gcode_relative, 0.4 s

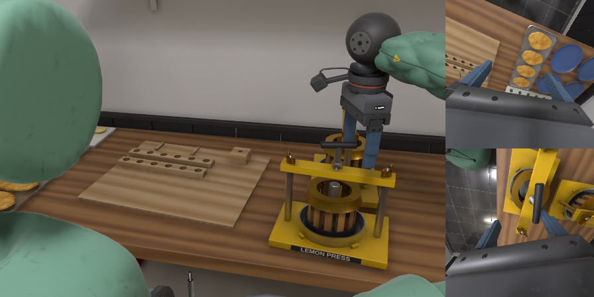R 600 -387 223, 0 0 -100, 96 27 0, 83. L 697 376 317, 0 0 -100, 0 100 0, 110. Camera -158 -247 582, 89 14 -43, 14 -99 -2

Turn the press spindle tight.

T1 G91 G1 X-29.0 Y6.8 Z-0.6 A-0.3 B0.0 C6.8 S82.1
T2 G91 G1 X-0.3 Y-1.1 Z0.5
